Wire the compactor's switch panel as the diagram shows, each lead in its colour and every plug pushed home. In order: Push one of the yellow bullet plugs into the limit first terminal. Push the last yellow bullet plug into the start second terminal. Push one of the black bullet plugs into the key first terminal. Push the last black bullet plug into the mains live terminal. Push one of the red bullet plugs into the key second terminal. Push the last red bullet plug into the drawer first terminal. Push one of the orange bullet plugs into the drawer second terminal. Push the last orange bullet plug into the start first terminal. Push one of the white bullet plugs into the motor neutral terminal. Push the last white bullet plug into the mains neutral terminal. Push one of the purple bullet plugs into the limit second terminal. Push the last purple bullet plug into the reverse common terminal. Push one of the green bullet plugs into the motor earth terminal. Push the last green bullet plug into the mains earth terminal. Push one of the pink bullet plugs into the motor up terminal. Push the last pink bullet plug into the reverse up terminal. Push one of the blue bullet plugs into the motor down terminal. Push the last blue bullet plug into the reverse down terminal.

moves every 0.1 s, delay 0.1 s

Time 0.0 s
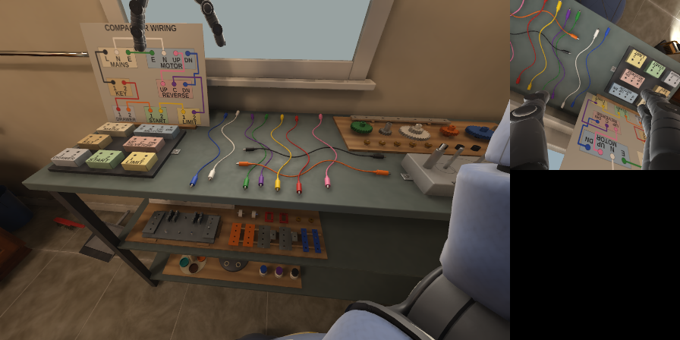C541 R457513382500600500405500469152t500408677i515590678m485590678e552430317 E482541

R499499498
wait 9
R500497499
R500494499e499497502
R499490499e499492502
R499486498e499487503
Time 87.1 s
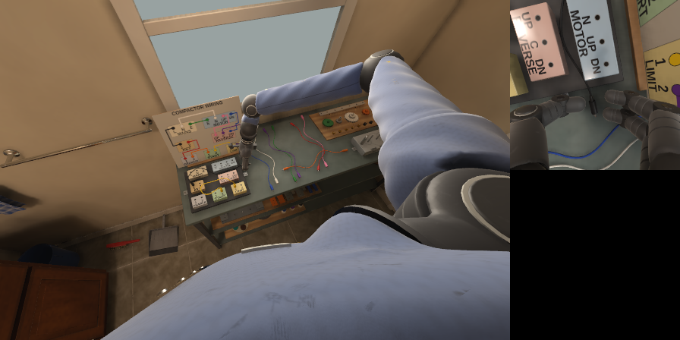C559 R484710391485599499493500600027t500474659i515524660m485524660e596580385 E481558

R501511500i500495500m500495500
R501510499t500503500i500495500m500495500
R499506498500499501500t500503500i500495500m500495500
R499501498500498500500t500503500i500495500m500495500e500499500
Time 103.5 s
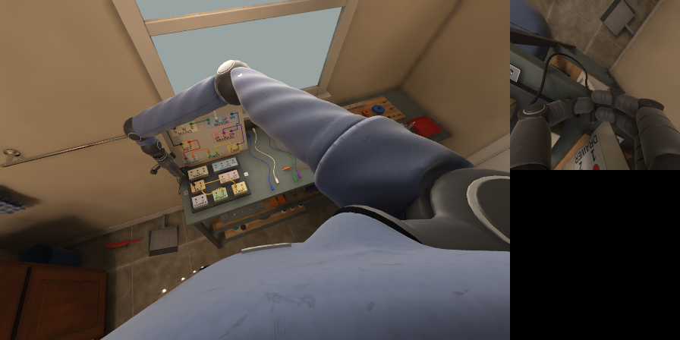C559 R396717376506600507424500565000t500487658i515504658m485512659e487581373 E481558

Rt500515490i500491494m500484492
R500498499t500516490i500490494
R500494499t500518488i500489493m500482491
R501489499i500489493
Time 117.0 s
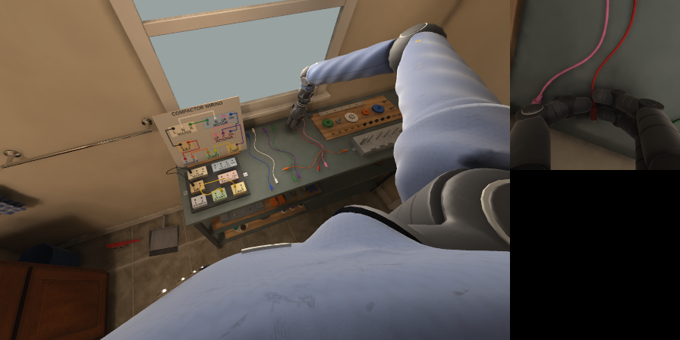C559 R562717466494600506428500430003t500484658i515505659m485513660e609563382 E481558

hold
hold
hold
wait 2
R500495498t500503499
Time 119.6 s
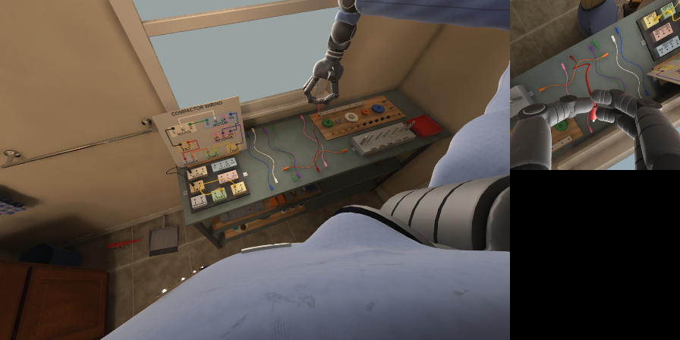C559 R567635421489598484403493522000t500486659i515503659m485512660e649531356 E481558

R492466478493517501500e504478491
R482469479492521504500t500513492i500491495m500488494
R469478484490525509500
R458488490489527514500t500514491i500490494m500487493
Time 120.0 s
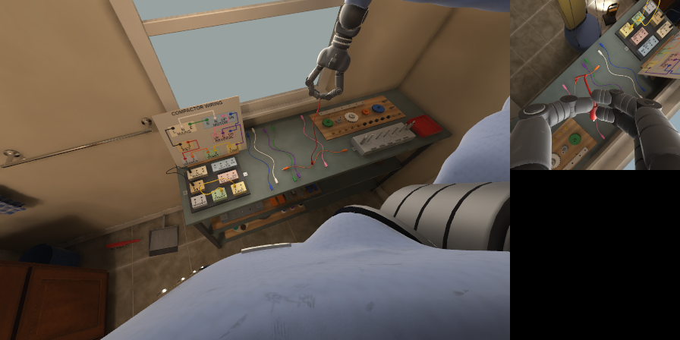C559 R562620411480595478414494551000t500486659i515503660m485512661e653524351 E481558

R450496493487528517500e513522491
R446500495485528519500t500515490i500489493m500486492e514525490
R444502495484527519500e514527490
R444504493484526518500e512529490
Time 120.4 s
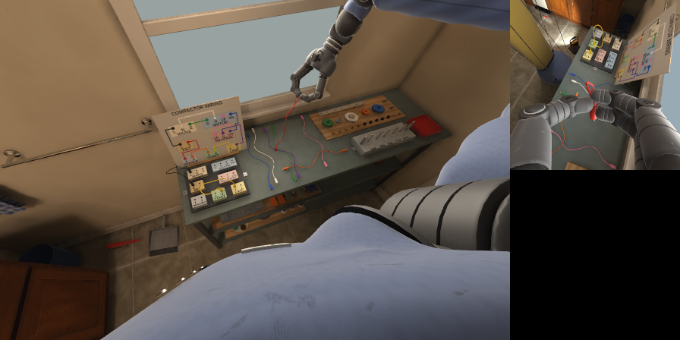C559 R540619408449582474443491582000t500486659i515503660m485512660e657531348 E481558

R446509489487524516500t500517489i500489492m500485492e514528488
R450516484491522512500
R454523479496520507500
R456527476500519504500t500518488i500487492m500484491
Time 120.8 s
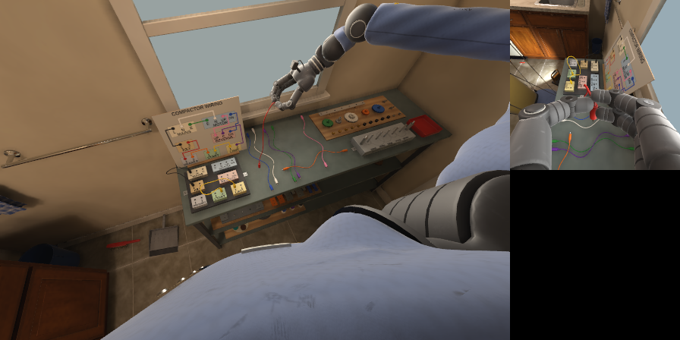C559 R518624404429568482474498597000t500486659i515503660m485512661e660542345 E481558

R456531473502518503500
R455533473503518503500e497518503
R456532473503518504500t500519487i500486491m500482491e492516509
R457532473502518504500
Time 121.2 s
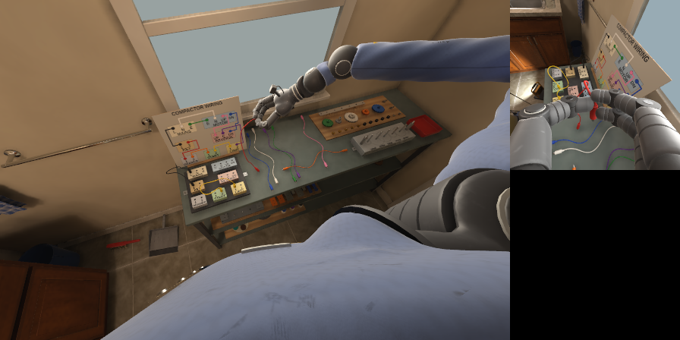C559 R499637394425566502500496600000t500486659i515502660m485512661e660549346 E481558

R457533473502518505500t500520486i500486490m500482490
R457534473503517506500t500521486i500485490m500481489
R458532473503517507500
R459531474502516507500t500522484i500484489m500480488e469546520
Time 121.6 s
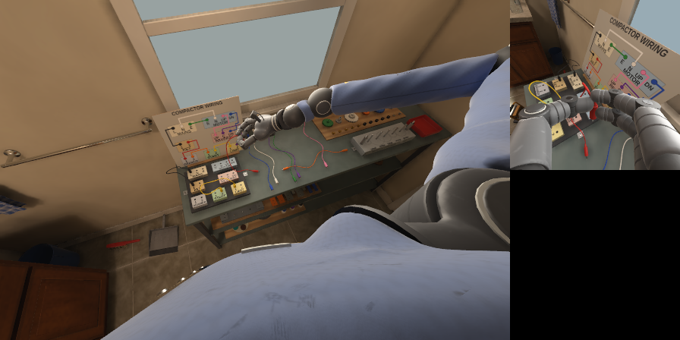C559 R481651384423560523525494597000t500487660i515502660m485511661e652560354 E481558

R461530475502515508500e467550518
R462529476503513508500e466555514
R463528477503512508500
R463526478502511509500
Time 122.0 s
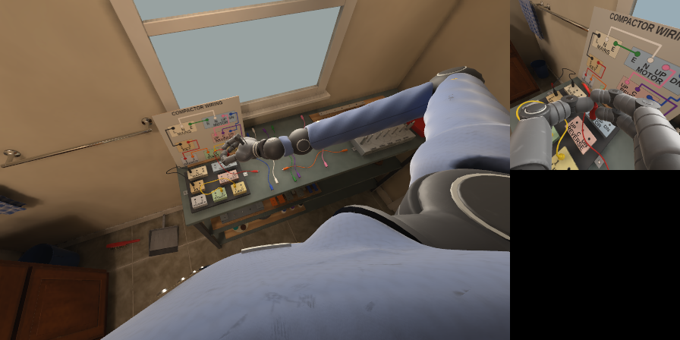C559 R467662376424552538542495590000t500487660i515502660m485511661e637580363 E481558

R462526478502511508500e457571498
R457525479502509507500e449569497
R452521481502507506500e446562497
R450519483e447550498
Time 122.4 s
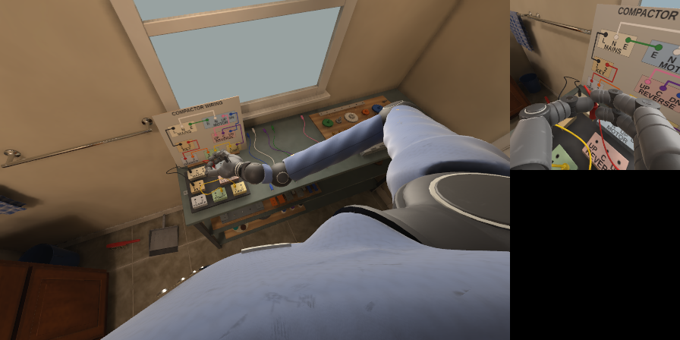C559 R451673368425544550555499583000t500487660i515502660m485511661e618608364 E481558

R456516487e455535499
R467517491e466524498
R479520494e477517497
R489522496t500520486i500486490m500482490e487513495
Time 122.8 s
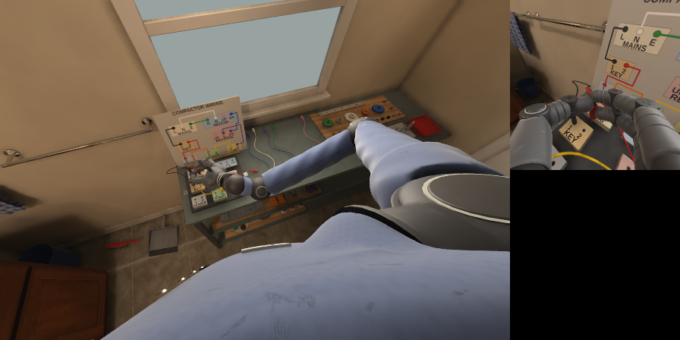C559 R432681363426541553558500581000t500487660i515502660m485511661e599625364 E481558

R494523498t500517488i500488492m500484491e493510495
R496521499t500514491i500491494m500487493e495508496
R497518499t500512493i500493495m500489495e496506497
R498514499e498504498
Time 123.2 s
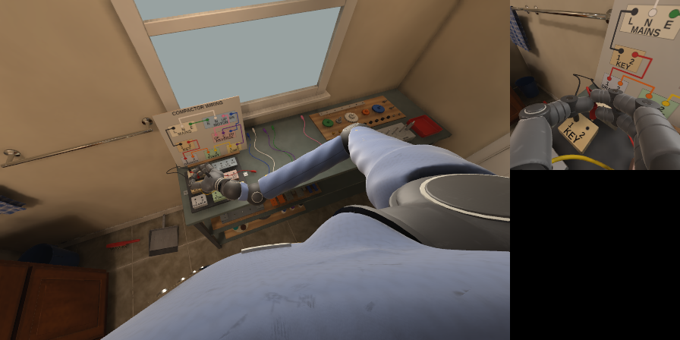C559 R430691363426541553558500581000t500486660i515502660m485511661e594630362 E481558

R498508499m500489494e499502498
Re500500499
hold
hold
hold
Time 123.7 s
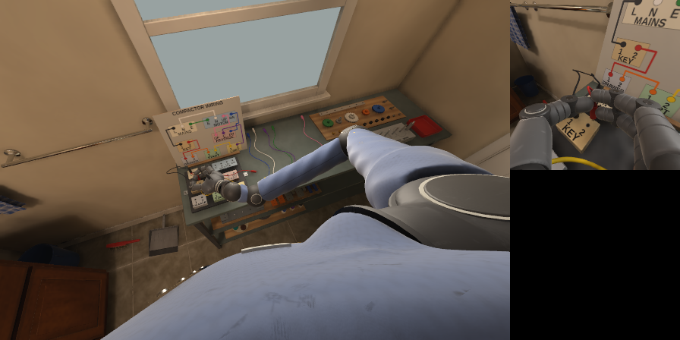C559 R429695363426541553558500581000t500486660i515503661m485512661e593631361 E481558

hold
hold
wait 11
R499503494
R498506490
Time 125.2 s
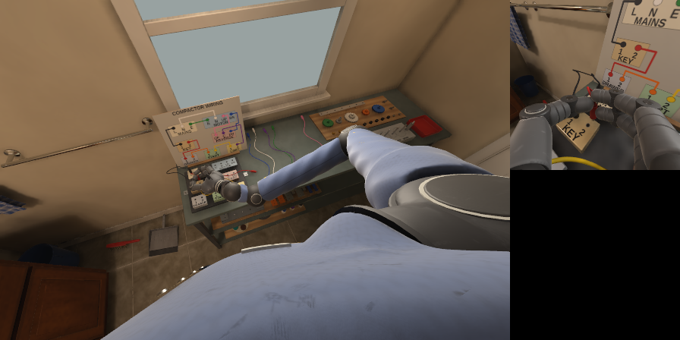C559 R429695362426541553558500581000t500486660i515503661m485512661e593631361 E481558

R498506492
R498504496
R498504499
R498505501e497499501
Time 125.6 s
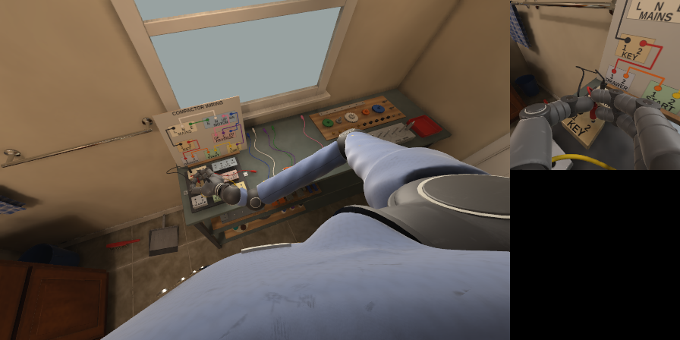C559 R429697360426541553558500581000t500486660i515503661m485512661e592634359 E481558

R497505501e497499502
R497504500e498500501
R500504498e500501499
R502506497t500514491i500490493m500487493e502501498
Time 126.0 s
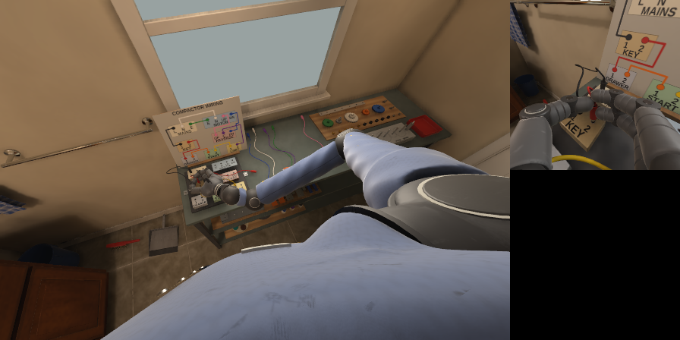C559 R428699361426541553558500581000t500486660i515503661m485512661e590634359 E481558

R505507495t500516489i500488492m500485492e504502497
R508509493t500518488i500487491m500484491
R509511493t500520486i500486490m500482489
R509512493t500521484i500485489m500480487
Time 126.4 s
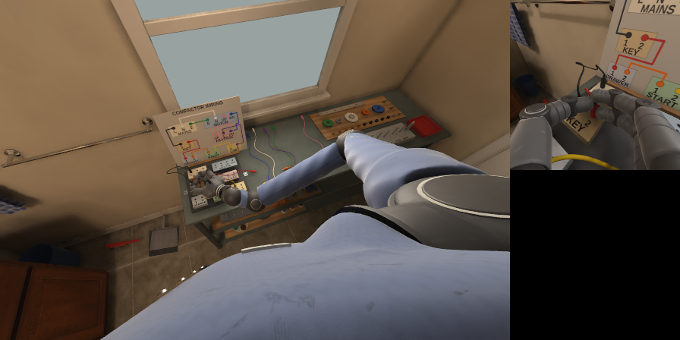C559 R429700360425540553558500581000t500486660i515502660m485512662e591635359 E481558

R506509494t500522484i500484490m500479487
hold
hold
R503505496m500479486
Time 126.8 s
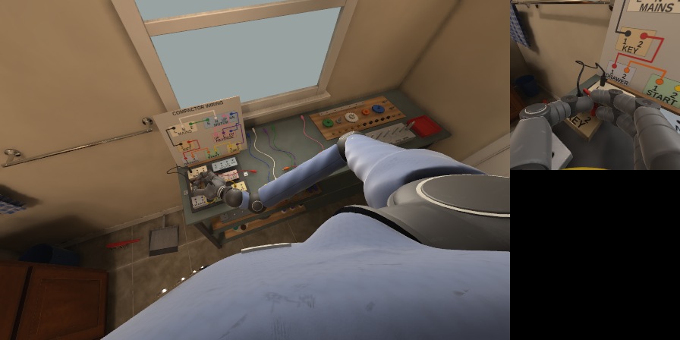C559 R430701360425539553558500581000t500487660i515502659m485512662e593636358 E481558

R501501497t500518487i500489492m500483489
R500501497t500504495i500504498m500496494
Rt500492498i500514499m500509497
Rt500487500i500521501m500512498
